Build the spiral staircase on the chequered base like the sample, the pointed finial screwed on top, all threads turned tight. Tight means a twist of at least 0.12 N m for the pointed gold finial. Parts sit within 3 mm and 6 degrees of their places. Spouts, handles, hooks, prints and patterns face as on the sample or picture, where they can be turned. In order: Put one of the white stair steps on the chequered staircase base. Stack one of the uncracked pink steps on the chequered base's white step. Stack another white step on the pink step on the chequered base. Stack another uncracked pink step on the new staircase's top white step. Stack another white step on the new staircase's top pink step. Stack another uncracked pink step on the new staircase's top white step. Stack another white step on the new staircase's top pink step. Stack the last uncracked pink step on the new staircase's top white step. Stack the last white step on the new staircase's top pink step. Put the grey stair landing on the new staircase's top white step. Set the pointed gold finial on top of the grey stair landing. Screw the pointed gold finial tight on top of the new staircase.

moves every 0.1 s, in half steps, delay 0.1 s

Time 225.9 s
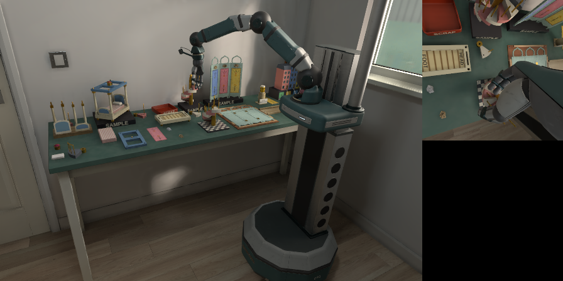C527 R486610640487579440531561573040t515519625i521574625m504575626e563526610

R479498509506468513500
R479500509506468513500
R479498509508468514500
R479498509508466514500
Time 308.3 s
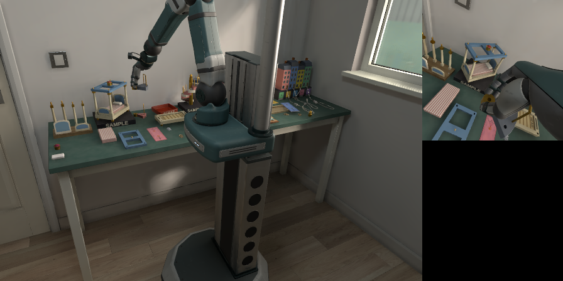C527 R418599593472595488460500592017t516528624i522559626m504561625e495498524

B436499513
B433499513
R500500500 B431499514
B430499515
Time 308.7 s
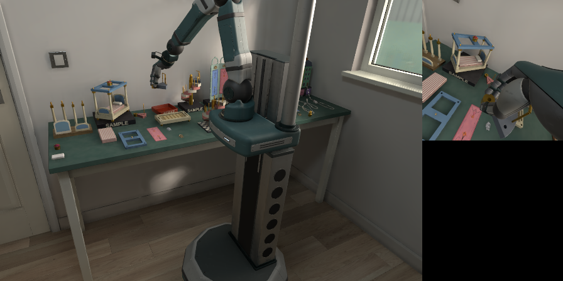C527 R441599601472595486456500590017t516528624i522559626m504561625e520498535

B429499515
B429499514
B430499514
B432499514
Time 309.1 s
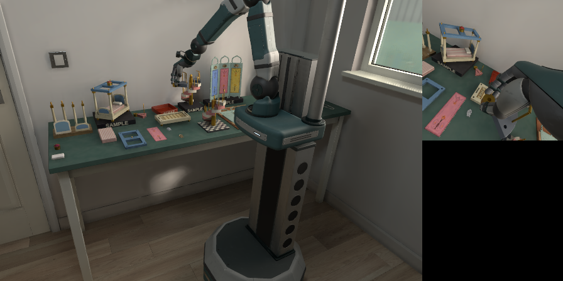C527 R465599611473595485452500588017t516528624i522559626m504561625e548498548

R499500498500500500500 B434499514
B437499513
B441499512
B446499511
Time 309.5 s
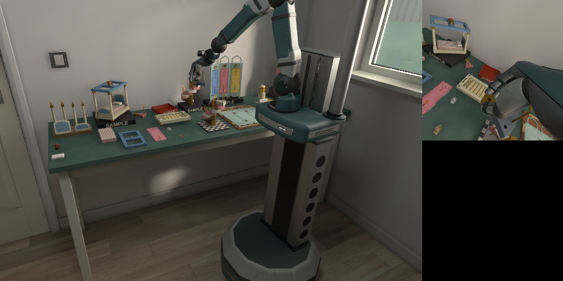C527 R487599620474595484448500586017t516528624i522559626m504561625e573498562

B451499510
B457500508
B463500507
B469500507
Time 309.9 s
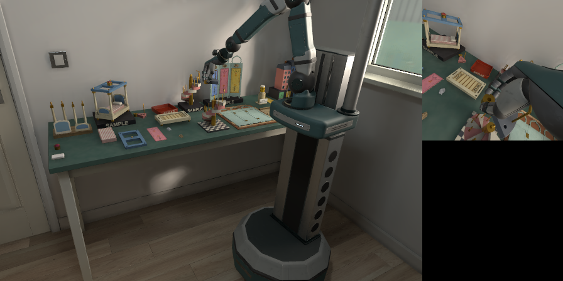C527 R503599628474595483446500584017t516528624i522559626m504561625e591498573

B475500506
B482500504
B490500503
hold
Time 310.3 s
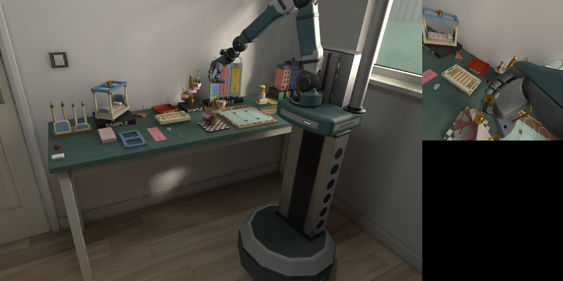C527 R511599632474595483445500583017t516528624i522559626m504561625e601498579

hold
hold
hold
R506512503
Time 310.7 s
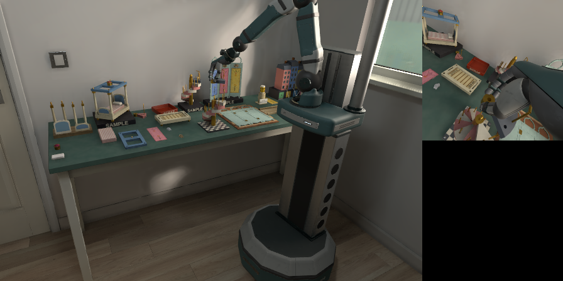C527 R510599632474595483445500583017t516528624i522559626m504561625e601498579

R510524506502500499500
R510526510503500501500
R509520509503500501500
R507512505
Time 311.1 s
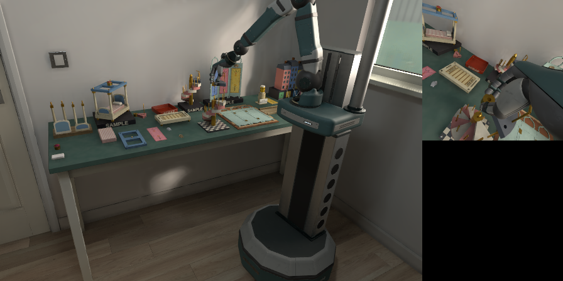C527 R512604633474595484445499583017t516528624i522559626m504561625e600498581

hold
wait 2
R500500500
R500504500
R500508500
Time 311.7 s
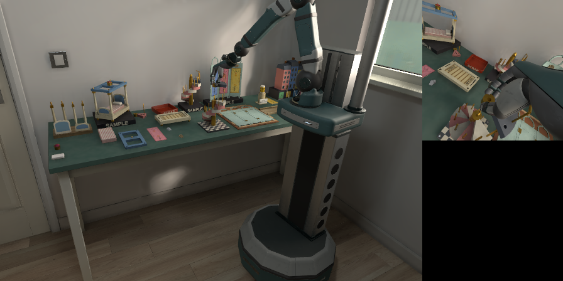C527 R513605634474595485445499583017t516528624i522559626m504561625e599498581

R500510500
R500510500
R500510500
R500510500
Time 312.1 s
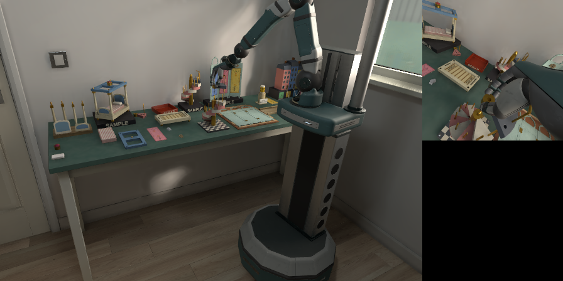C527 R513607634474595485445499583017t516528624i522559626m504561625e598499582

R500510500
R500508500
R500508500
R502506499
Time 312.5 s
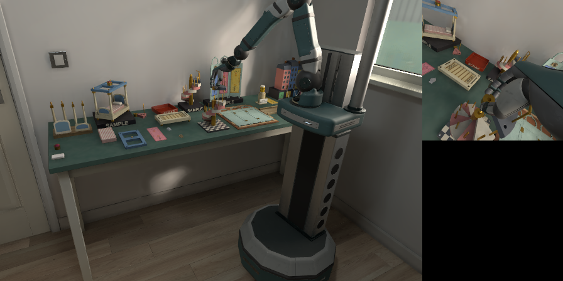C527 R513609634475595485445499583017t516528624i522559626m504561625e597499583

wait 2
R501500502
hold
R500500500
hold
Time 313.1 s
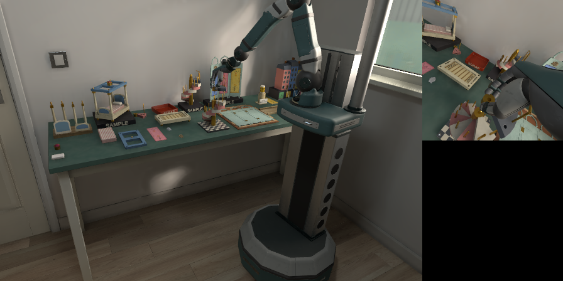C527 R513610634474595485445499583017t516528624i522559626m504561625e596500583

R500508500
R500516500
R500520500
R500520500
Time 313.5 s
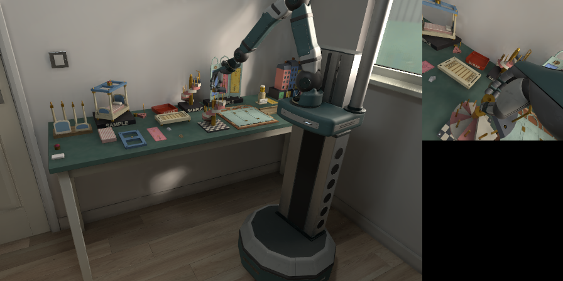C527 R513613634475595485445499583017t516528624i522559626m504561625e595500584

R500520500
R501518502
R501516502
R500514500
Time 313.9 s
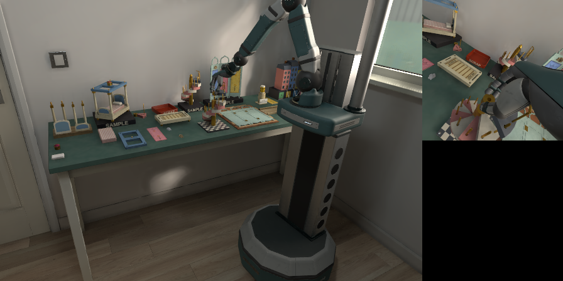C527 R513617634475595485445499583017t516528624i522559626m504561625e592501586

R500516500
R500520500500502500500
R500520500
R500520500
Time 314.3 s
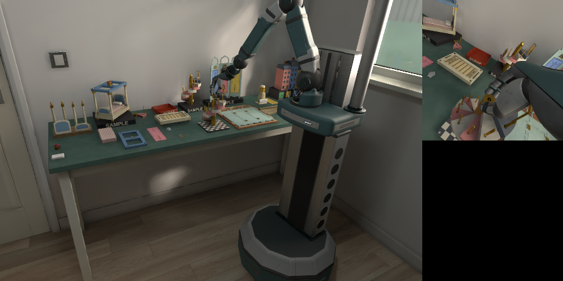C527 R513621634474595484445499584017t516528624i522559626m504561625e589503588

R500516500500500500500
R500510500
R500506500
hold
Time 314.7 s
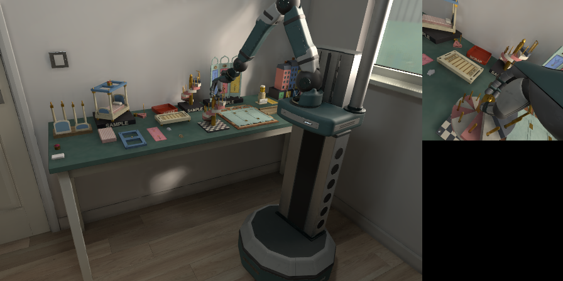C527 R513624634474595484445499584017t516528624i522559626m504561625e587504590

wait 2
Rt501514496i499491497m500496498
Rt500501500i500499500m500499500
Rt500498500i500502500m500502500
Rt500496500i500504500m500504500
Rt500492499i500512499m500509499
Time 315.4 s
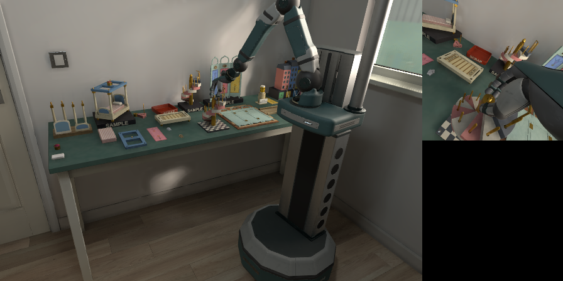C527 R513624634474595484445499584021t515526625i522561626m504563625e587504590

Rt500486499i500519499m500515500
Rt500492500i500514500m500512501
Ri499507500m500507500
Ri499500500m500502500
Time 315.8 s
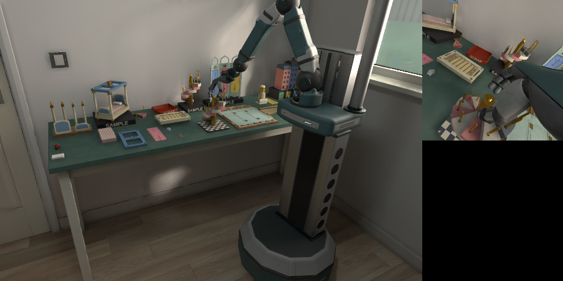C527 R513624634474595484445499584047t515515624i522578625m504577625e587504590

Rt500501500
Ri500499500
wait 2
R500480500
R500458500
R502440499
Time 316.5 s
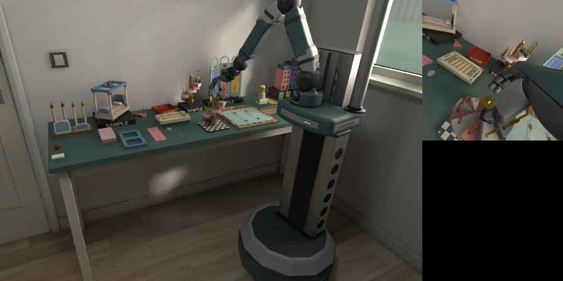C527 R513621634474595484445499584046t515516624i521577625m504577625e588503589

R504428503500502500500
R511424517500506500500t500506500i500496500m500498500
R525432534499510498500t500503500i500497500m500497500
R544464556499516498500t500509499i500494499
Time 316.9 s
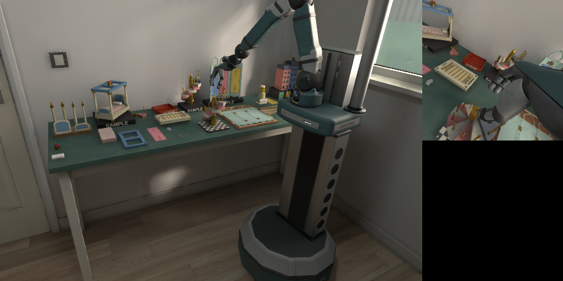C527 R515606636473595485448499585043t515518624i521575625m504577625e598499583

R558498574500520500500t499500500i500499500m499500500
R567524578502522499500t500499500m500499500
R569538574501522497500
R571546569501522497500i500501500
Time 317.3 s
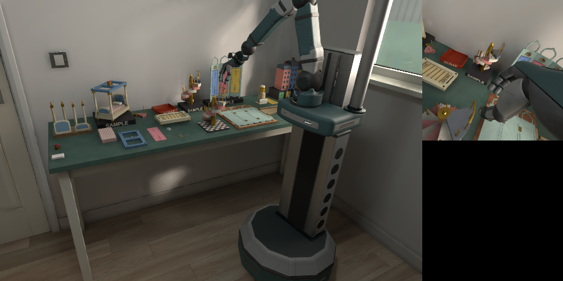C527 R527606651472595489461499592039t515520624i521573625m504575625e602498584

R573552565502522499500
R576556561502520499500
R577556559501520497500
R579556555499520498500
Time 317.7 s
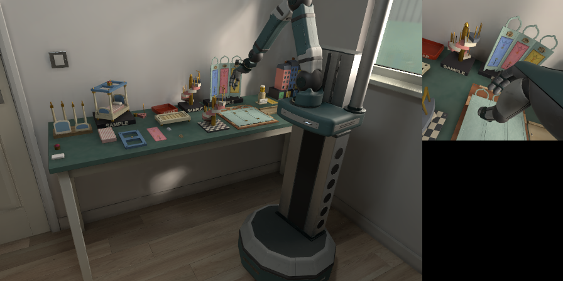C527 R542618665472596494476499597039t515519624i521574625m504574625e600501592

R582554551499522498500
R582552547502520499500
R578550540502518499500
R570544533501516497500
